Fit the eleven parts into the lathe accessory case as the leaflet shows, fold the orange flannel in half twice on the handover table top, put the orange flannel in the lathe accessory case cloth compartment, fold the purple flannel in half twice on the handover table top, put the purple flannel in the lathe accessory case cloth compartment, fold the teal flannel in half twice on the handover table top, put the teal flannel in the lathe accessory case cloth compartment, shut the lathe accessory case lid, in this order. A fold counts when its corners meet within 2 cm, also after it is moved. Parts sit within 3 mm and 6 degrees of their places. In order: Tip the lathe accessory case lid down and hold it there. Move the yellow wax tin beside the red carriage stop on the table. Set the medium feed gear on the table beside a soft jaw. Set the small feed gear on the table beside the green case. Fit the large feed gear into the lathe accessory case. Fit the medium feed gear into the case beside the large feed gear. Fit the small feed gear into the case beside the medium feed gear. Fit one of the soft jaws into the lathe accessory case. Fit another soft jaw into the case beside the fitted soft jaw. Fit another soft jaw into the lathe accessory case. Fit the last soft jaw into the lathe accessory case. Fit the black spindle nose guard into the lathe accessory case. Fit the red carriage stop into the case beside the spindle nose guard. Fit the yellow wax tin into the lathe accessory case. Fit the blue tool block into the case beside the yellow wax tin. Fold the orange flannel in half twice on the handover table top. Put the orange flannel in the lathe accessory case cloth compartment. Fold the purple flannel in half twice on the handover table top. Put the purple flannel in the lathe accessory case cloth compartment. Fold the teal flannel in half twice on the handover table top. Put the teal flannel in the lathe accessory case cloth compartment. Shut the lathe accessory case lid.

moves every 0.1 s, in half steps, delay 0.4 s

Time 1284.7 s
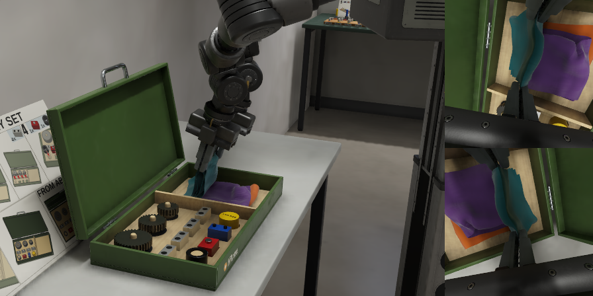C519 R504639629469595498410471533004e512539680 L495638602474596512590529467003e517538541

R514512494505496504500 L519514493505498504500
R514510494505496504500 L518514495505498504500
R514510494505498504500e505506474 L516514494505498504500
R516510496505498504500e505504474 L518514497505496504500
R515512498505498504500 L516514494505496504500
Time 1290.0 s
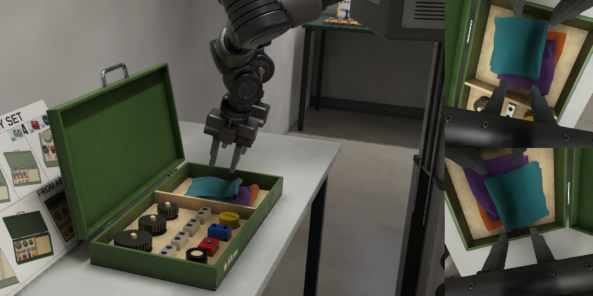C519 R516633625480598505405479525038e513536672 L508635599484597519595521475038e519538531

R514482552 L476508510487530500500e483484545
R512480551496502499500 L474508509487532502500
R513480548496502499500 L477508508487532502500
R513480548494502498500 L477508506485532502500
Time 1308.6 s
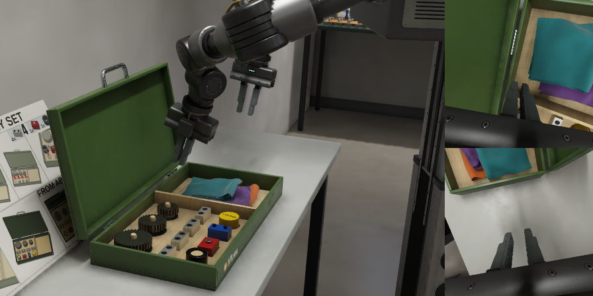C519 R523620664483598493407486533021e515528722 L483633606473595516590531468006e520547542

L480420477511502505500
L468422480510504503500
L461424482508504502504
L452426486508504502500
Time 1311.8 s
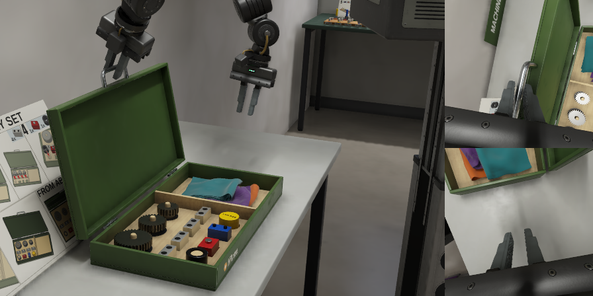C519 R523620664483598493407486533021e515528722 L446582598465584542583548471015e516518529

hold
L505500497
L509500497
L514498496502500501500
L518496495
L523496492501500502497
L528496491
L530496490
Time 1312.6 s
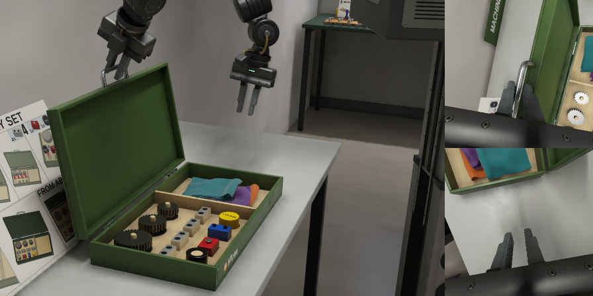C519 R523620664483598493407486533021e515528722 L447582597465584542583548471016e516518528

L533496489
L533496487502502501500
L537498486
L540498485
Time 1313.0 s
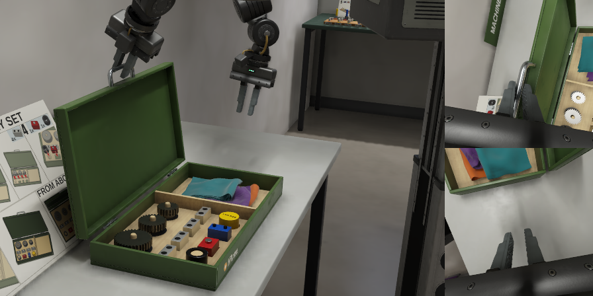C519 R523620664483598493407486533021e515528722 L451581596464583542582550471013e518519523

L542498485502500501500
L544500486
L544500484504502501500
L549502483
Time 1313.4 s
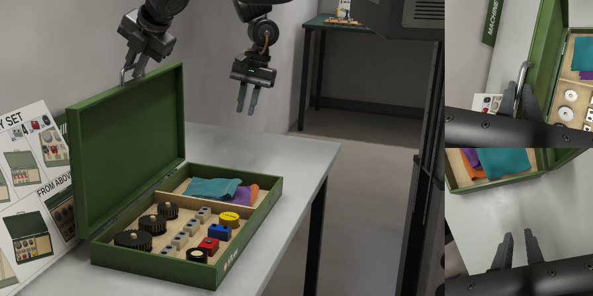C519 R523620664483598493407486533021e515528722 L458580594464583543581551471013e521519517

L549504483503500503500
L551506484e528504460
L551508482501502502500
L553510482502502501500
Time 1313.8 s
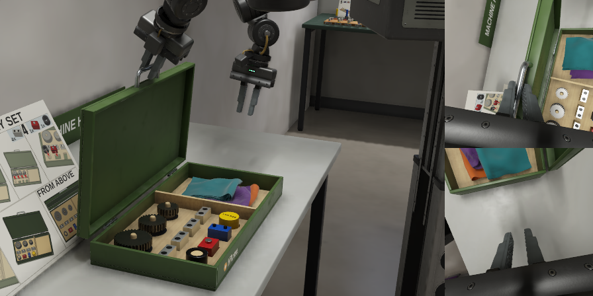C519 R523620664483598493407486533021e515528722 L467579590463581545580552472013e526521509

L553514482504502501500
L553516482
L554518480501502502500
L554520480503502503500
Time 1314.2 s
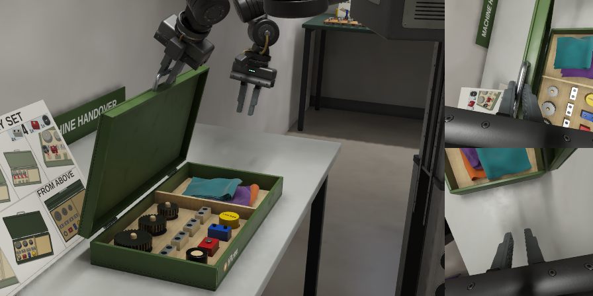C519 R523620664483598493407486533021e515528722 L477581587462580546579554472013e532522501

L553524482
L553528482503500503500
L551530482
L551530482503502503500
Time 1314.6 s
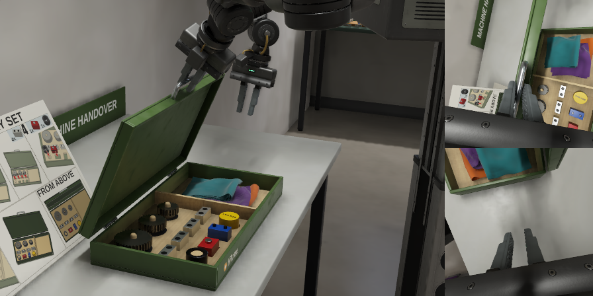C519 R523620664483598493407486533021e515528722 L488584583461579548578556472013e539525494

L551532484
L549536483503502503500
L546538484e547520474
L546542484503500503500e549518477
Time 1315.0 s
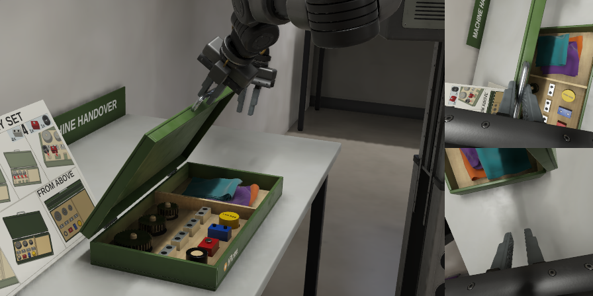C519 R523620664483598493407486533021e515528722 L499590579460577549577558473013e547530487

L544542486503502503500
L542546485
L537544486503502503500
L537546486
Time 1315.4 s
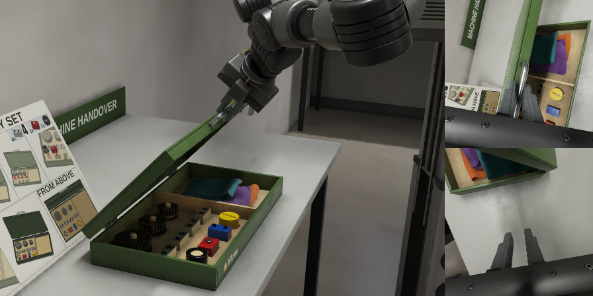C519 R523620664483598493407486533021e515528722 L509597576459575551576560473013e557535482

L535548487503500503500
L533548489
L530548490501502502500
L525548493501502502500
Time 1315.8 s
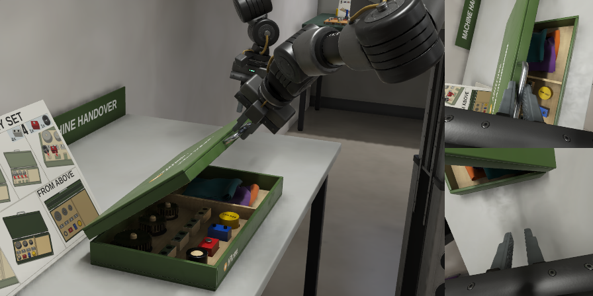C519 R523620664483598493407486533021e515528722 L517607573458573553574562474013e567539478

L523550492503502503500
L521548494
L521546494501500502500
L518544497501500502500
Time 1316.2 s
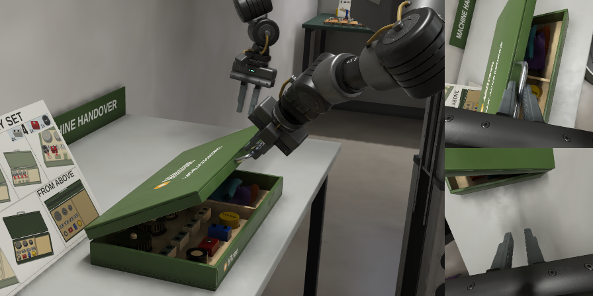C519 R523620664483598493407486533021e515528722 L524616571457572555573563474013e575543477

L516546496503500503500
L511542497
L509542497501502502500
L507538498
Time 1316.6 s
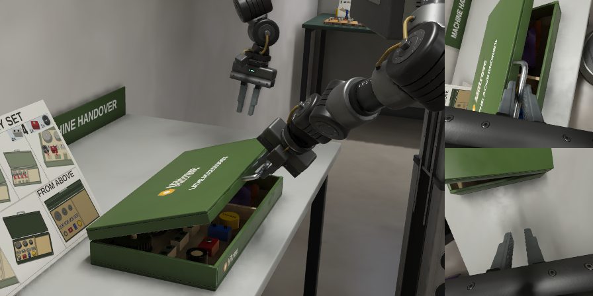C519 R523620664483598493407486533021e515528722 L528626569456570556572565475013e580548477

L507538498
L505534497502500501500
L505532497501500502500e497514510
L504528499501500502500e497514510
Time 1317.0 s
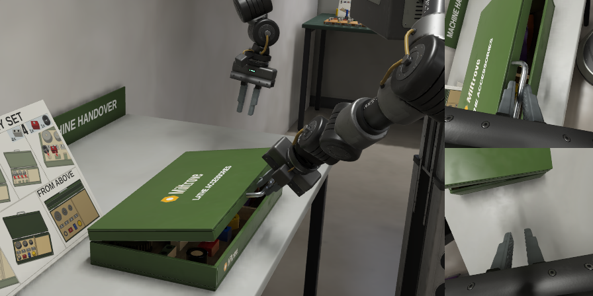C519 R523620664482598493407486533021e515528722 L531636568456569558570566475013e582553479

L502526499
L502524501
L502520501
L502516501501502502500
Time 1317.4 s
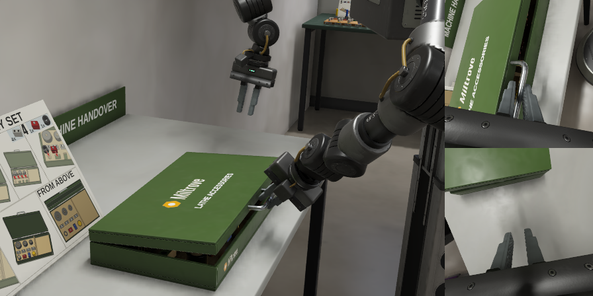C519 R523620664483598493407486533021e515528722 L532643568455568558570567476013e583557481

L500512500
hold
hold
hold
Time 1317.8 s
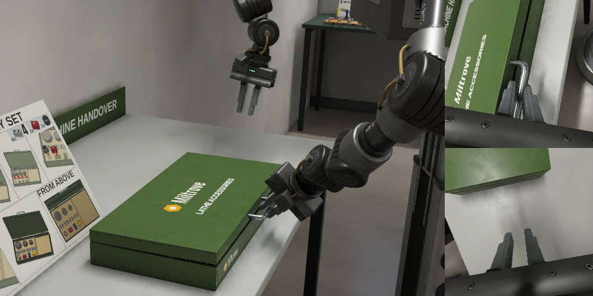C519 R523620664483598493407486533021e515528722 L532647568455567559570568476013e583560482

R500500500500500500506 L502500501500500500509
hold
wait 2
R500500500500500500506 L502498499500500500504
L504494495
